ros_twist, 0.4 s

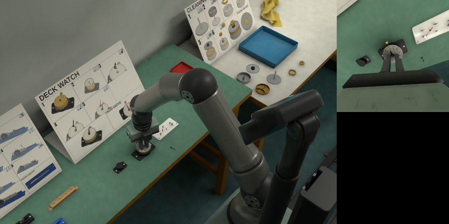R 516 22 904, 0 0 -100, -35 -94 0, 12. Camera -234 702 2218, 45 -49 -74, -74 -67 0

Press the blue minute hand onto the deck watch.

twist: {linear: {x: -0.001, y: -0.002, z: 0.036}, angular: {x: 0.00, y: 0.00, z: -0.18}}
gripper: {position: 0.022}
